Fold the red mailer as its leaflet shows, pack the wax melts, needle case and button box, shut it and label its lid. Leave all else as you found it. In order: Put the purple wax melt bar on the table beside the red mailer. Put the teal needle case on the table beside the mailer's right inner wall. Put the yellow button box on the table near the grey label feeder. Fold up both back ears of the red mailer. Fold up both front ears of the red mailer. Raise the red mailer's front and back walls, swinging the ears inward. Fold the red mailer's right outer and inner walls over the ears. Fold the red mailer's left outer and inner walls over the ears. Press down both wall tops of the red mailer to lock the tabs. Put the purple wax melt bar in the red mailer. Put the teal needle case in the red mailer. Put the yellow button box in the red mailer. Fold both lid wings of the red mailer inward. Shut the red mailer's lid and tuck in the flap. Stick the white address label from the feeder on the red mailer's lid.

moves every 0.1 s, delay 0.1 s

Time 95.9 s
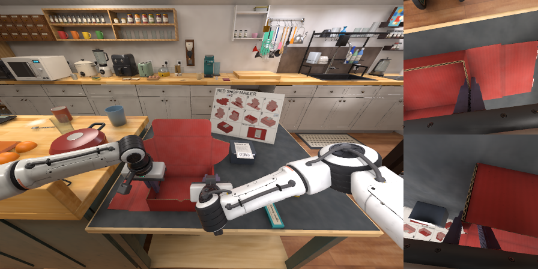C534 R511618344508558581400509503032e576553299 L454626333500598518400500503002e390554281 E500534

R507504502499501498468
hold
hold
hold
R508505503498503496500
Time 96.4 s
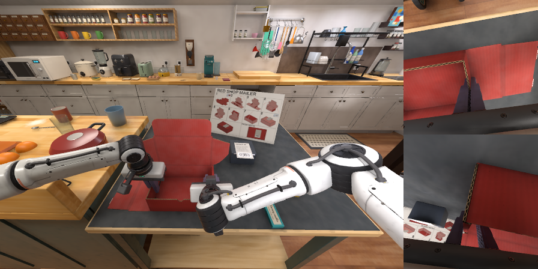C534 R511618344505557582400507502023e577553298 L454626333501598518400500503002e390554281 E500534

L500504499
hold
hold
R516505504 L512504500
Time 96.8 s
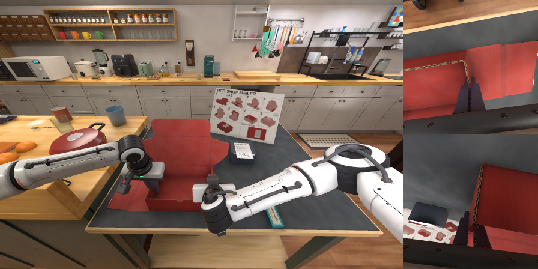C534 R512618344504557582400505501010e579553298 L453626333500598518400500503002e389554281 E500534

R527505506498503494500 L523504501499499500500
R534505506 L529504501
R534505505498503493500e515492496 L529504500499499500500
R533505506e514491496 L528504500
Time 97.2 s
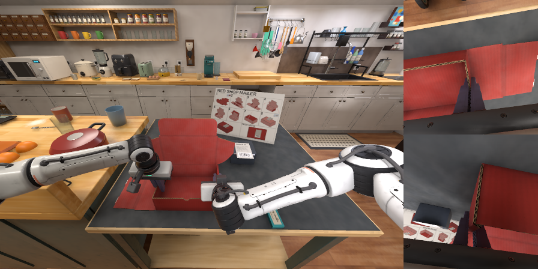C534 R519618345503557582400504500009e587552296 L461626334500598518400500502002e395555285 E500534

R533505506498503493500e514492495 L528504500499499500500
R534505505 L529504500
R532505505 L527504500
R522505504 L517504499
